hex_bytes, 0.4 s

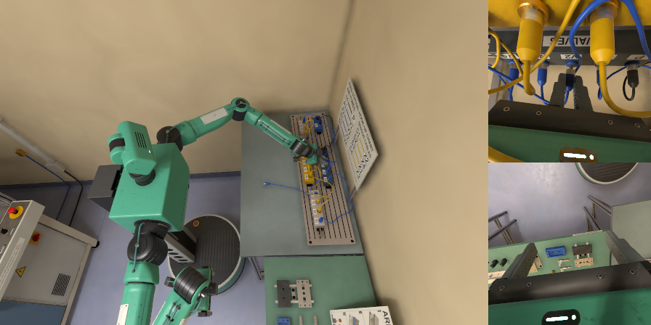R -229 926 96, 0 100 0, 0 0 100, 110. L 311 1207 773, 75 66 -7, 18 -10 98, 13. Base. Camera 1298, -10 83 55, 99 12 0

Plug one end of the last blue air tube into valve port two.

7FC8047FF8008008000007FB8198018BB832749FFF800800800
